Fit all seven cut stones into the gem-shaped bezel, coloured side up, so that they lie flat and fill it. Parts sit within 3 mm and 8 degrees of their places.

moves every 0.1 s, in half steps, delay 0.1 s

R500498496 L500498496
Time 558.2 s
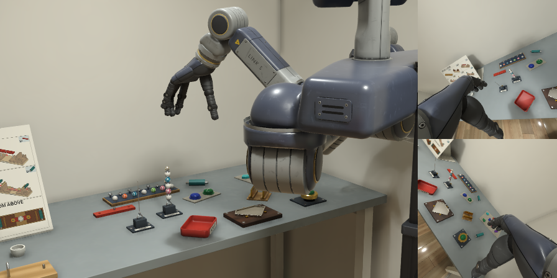C514 R588581640500600500421500562096t515488623i521606624m504606625r487607622l472604602e646589593 L490566577500600500579500438096t515512623i521394624m504394625r487393622l472396602e559566532

L498500492
L493502484
L486506473
L478508460
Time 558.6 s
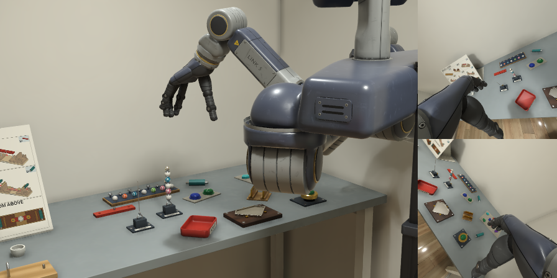C514 R588581640500600500421500562096t515488623i521606624m504606625r487607622l472604602e646589593 L489567575500600500579500438096t515512623i521394624m504394625r487393622l472396602e559566532

L470510446
L464514433e488504504
L455516421e487504506
R501498498 L450518413e479498508
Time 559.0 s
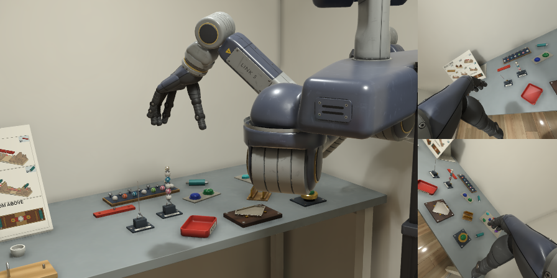C514 R588581640500600500421500562096t515488623i521606624m504606625r487607622l472604602e646589593 L482569563500600500579500438096t515512623i521394624m504394625r487393622l472396602e557568532

L448520409e472496511
L446520408
L447520406
L446518408
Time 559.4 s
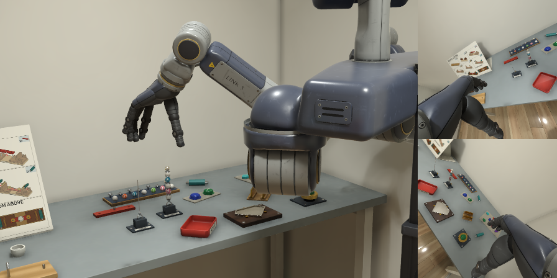C514 R588581640500600500421500562096t515488623i521606624m504606625r487607622l472604602e646589594 L470574544500600500579500438096t515512623i521394624m504394625r487393622l472396602e551567535

L446520408e443472512
L447520406e451446507
L449520407e439450504
L449520407e421466503
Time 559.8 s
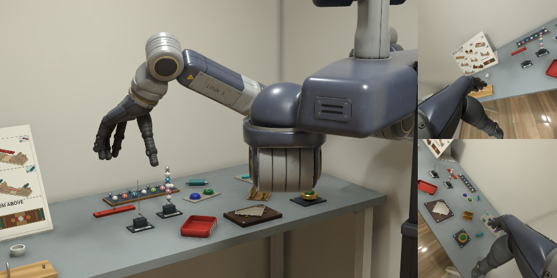C514 R588581640500600500421500561096t515488623i521606624m504606625r487607622l472604602e646588593 L458579524501600500579500438096t515512623i521394624m504394625r487393622l472396602e538560538

L446520408e408472497
L446520408e403470489
L446520408
L449520407
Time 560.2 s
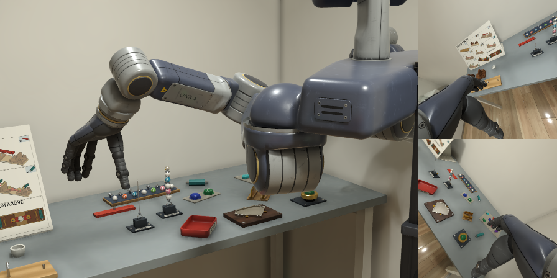C514 R588581640500600500421500562096t515488623i521606624m504606625r487607622l472604602e646589593 L447583504500600500579500438096t515512623i521394624m504394625r487393622l472396602e518552537

L452518414
L456516423e416488465
L464514436e434488466
L473510448
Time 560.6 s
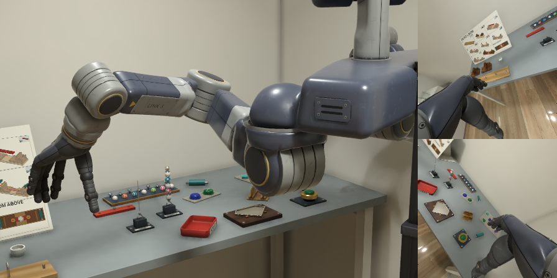C514 R588581640500600500421500562096t515488623i521606624m504606625r487607622l472604602e646589593 L436587487500600500579500438096t515512623i521394624m504394625r487393622l472396602e497549530

L481508462
L489504477
L494502487
hold
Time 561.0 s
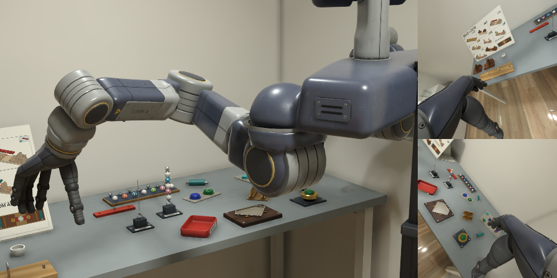C514 R588581640500600500421500562096t515488623i521606624m504606625r487607622l472604602e646589593 L432589480500600500579500438096t515512623i521394624m504394625r487393622l472396602e488548525

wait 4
L500500496
hold
L500500496
hold
hold
hold
Ri499500500m500491500r500498500
Ri497500500m500470494r500475500l501490505
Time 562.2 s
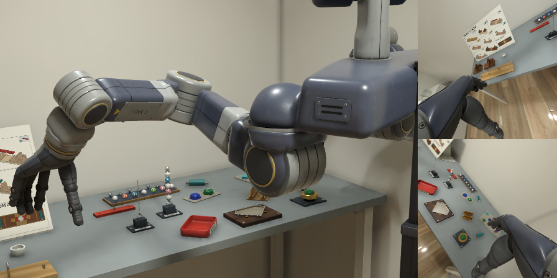C514 R588581640500600500421500562096t515488623i521606624m504606625r487607622l472604602e646589593 L432589479500600500579500439096t515512623i521394624m504394625r487393622l472396602e487548524

Ri495500500m501447474r501445484l504460505
Ri495500500m502449453r502441459l507438483
Rm502470457r503462446l506448457
Rr501487462l503475456
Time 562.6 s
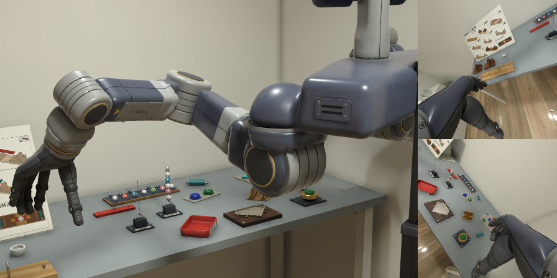C514 R588581640500600500421500562076t515488623i516605624m505553600r488553605l476563607e646589593 L432589480500600500579500438096t515512623i521394624m504394625r487393622l472396602e487548524

Rr501498484l500497473
Rr500500496l500500493
Rm500500499r500500498l501500498
Rl501500498
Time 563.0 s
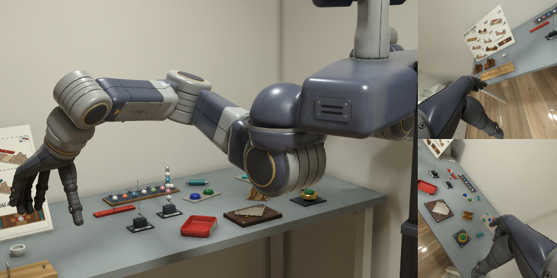C514 R588581640500600500421500562072t515488623i515605624m506544575r490540567l479538562e646589593 L432589480500600500579500438096t515512623i521394624m504394625r487393622l472396602e487548524

Rl501500498
R500496496 L502498497
R499490497l500501499e499492502 L502490497e500490500
R499480497e499482502 L499480497e500478500
R500470496e500470500 L499470497e500468500
R500460496e500462500 L500462496e500462500
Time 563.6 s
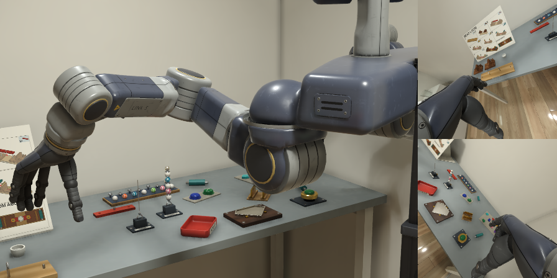C514 R588579640500600500421500562072t515488623i515605624m506544574r490540566l479539560e646587593 L432586480500600500579500438096t515512623i521394624m504394625r487393622l472396602e487546524

R502450497e500454504 L500452496e500456500
R501448498e499452506 L499450497e500458500
R499452497e500454504 L501454498e500458500
R499456497e499458502 L502458497e500460500
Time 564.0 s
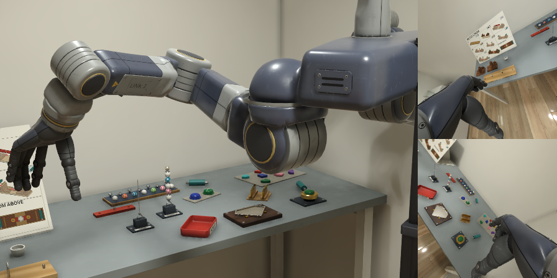C514 R588569640500600500421500562072t515488623i515605624m506544574r490540566l479539560e646577594 L432576479500600500579500438096t515512623i521394624m504394625r487393622l472396602e487536524

R500458496e499460502 L502460497e500460500
R500460496e500462500 L500462496e500462500
R500462496e500464500 L499464497e500464500
R499464497e500464500 L499466497e500464500
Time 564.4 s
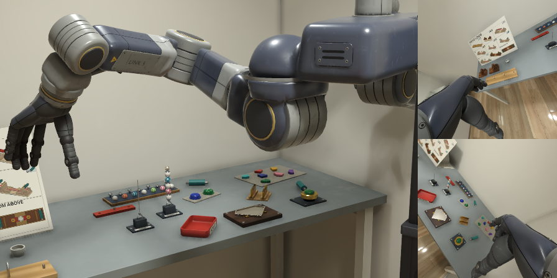C514 R588560640500600500421500562072t515488623i515605624m506544574r490540566l479539560e646568594 L432567479500600500579500438096t515512623i521394624m504394625r487393622l472396602e487527524

R499460497e499462502 L501462498e500462500
R502460497e497462501 L502462497e500462500
R502460497e500462500 L500460496e500460500
R500458496e499460502 L500460496e500462500
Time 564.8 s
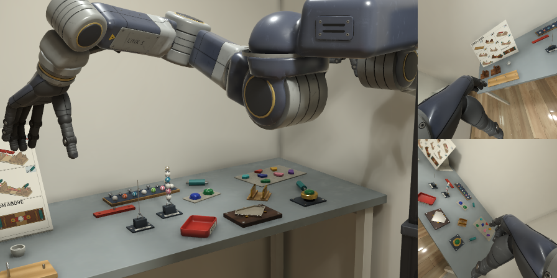C514 R588551640500600500421500562072t515488623i515605624m506544574r490540566l479539560e646559594 L432559480500600500579500438096t515512623i521394624m504394625r487393622l472396602e487519524

R500458496e499460502 L500460496e500462500
R499460497e500462500 L499462497e500464500
R499462497e500464500 L499464497e500464500
R500462496e500464500 L502464497e500464500
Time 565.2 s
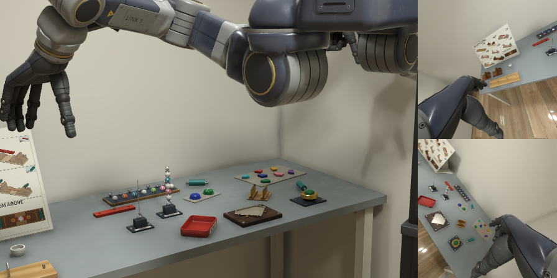C514 R588543640500600500421500562072t515488623i515605624m506544574r490540566l479539560e646551594 L432550479500600500579500439096t515512623i521394624m504394625r487393622l472396602e487510524

R502462497e500464500 L502464497e500464500
R502462497e499464502 L500462496e500464500
R499466497e498466499 L499466497e500466500
R499474497e499472494 L499476497e501468503
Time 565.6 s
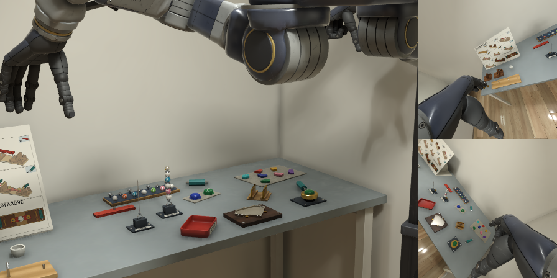C514 R588535640500600500421500562072t515488623i515605624m506544574r490540566l479539560e646543594 L432542479500600500579500438096t515512623i521394624m504394625r487393622l472396602e487502524

R500486496 L502488497
hold
hold
hold
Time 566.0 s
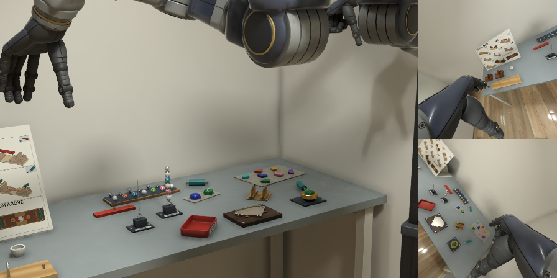C514 R588532640500600500421500561072t515488623i515605624m506544574r490540566l479539560e646539593 L432539479500600500579500439096t515512623i521394624m504394625r487393622l472396602e487498524

L499498497
hold
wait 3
B503496504
B509488513
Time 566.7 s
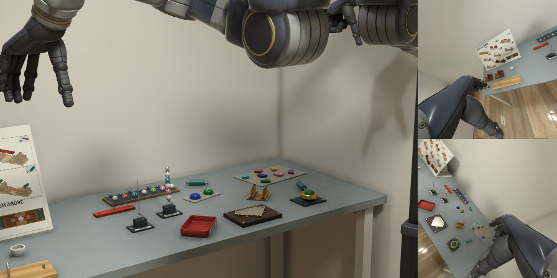C514 R588531640500600500421500562072t515488623i515605624m506544574r490540566l479539560e646539593 L432539480500600500579500438096t515512623i521394624m504394625r487393622l472396602e487498524

B516478524
B524469535
B530461544
R500504512 B535455550
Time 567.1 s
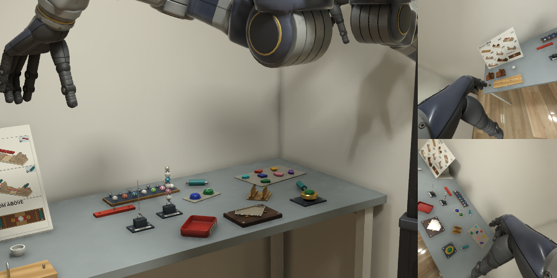C514 R578530649500600500417500556072t515488623i515605624m506544574r490540566l479539560e639539609 L434539479500600500583500444096t515512623i521394624m504394625r487393622l472396602e486498529

B538452553
B539451554
B537453553
B534457549
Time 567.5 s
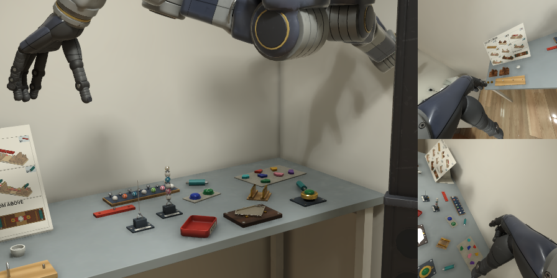C514 R552531677500600499409500542072t515488623i515605624m506544574r490540566l479539560e618539644 L436539485500600500591500458096t515512623i521394624m504394625r487393622l472396602e480498541

B529463542
B523470533
B515479523
B508490512
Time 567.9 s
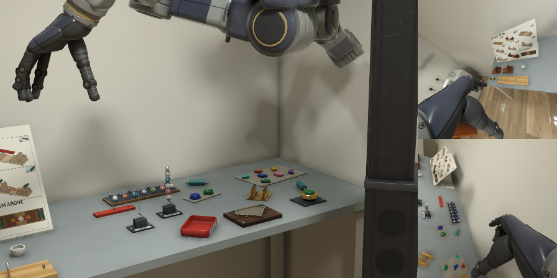C514 R527532693500600499405501530072t515488623i515605624m506544574r490540566l479539560e598539669 L437539488500600499595500470096t515512623i521394624m504394625r487393622l472396602e474498548

hold
hold
hold
hold
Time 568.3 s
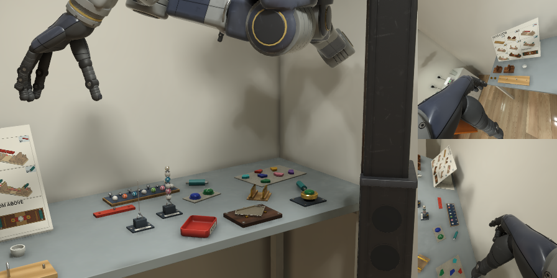C514 R523531694500600500404500528072t515488623i515605624m506544574r490540566l479539560e595539673 L438539487500600500596500472096t515512623i521394624m504394625r487393622l472396602e472498549

hold
hold
L501500498
hold
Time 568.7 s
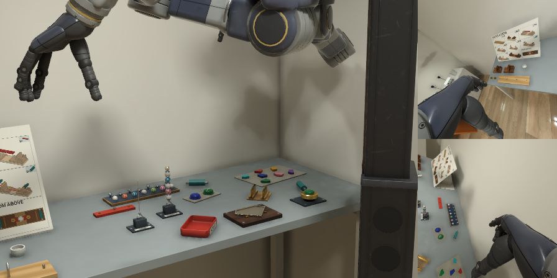C514 R523531695500600500404500528072t515488623i515605624m506544574r490540566l479539560e594539673 L438539488500600500596500472096t515512623i521394624m504394625r487393622l472396602e473498550

hold
hold
hold
hold
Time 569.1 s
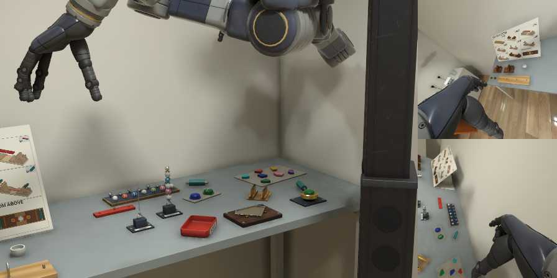C514 R523531694500600500404500528072t515488623i515605624m506544574r490540566l479539560e594539673 L438539487500600500596500472096t515512623i521394624m504394625r487393622l472396602e473498550

hold
hold
R502498497 L502500497
hold
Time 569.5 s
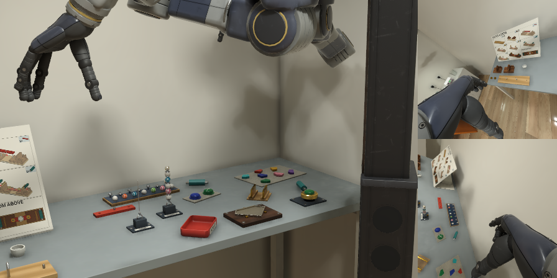C514 R523531695500600500404500528072t515488623i515605624m506544574r490540566l479539560e594539673 L438539488500600500596500472096t515512623i521394624m504394625r487393622l472396602e473498550

hold
hold
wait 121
R506506499t500505502i500489502
R510518499t500512501i500483498
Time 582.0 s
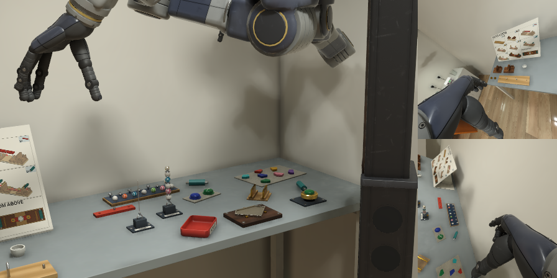C514 R523531695500600500404500528072t515488623i515605624m506544574r490540566l479539560e594539673 L438539488500600500596500472096t515512623i521394624m504394625r487393622l472396602e473498550

R517532503500506500500i500484497
R524544508500512500500t500511499i500488488
R530560509500520500500t500510494i501488484
R536572510500526500500t500512487i501490487
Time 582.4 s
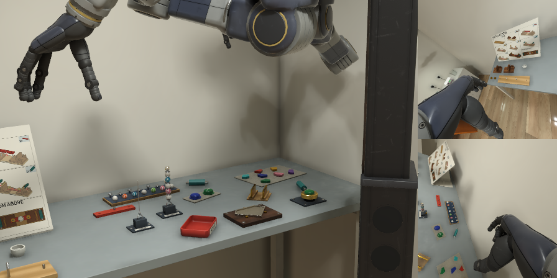C514 R526538696500600499405500532049t515500624i515585620m506544574r490540566l479539560e596545669 L438539488500600500596500472096t515512623i521394624m504394625r487393622l472396602e473498550

R541582514502532501500t501512484i501497494e502580440
R542588516502536501500t501509489i500502500e479594431
R540588515501538498500t500506499i501494499m500500499r500500499l500500499e460594428
R539584513501538498500t499500499i500498500m500499500r500501500l501500500e451586427
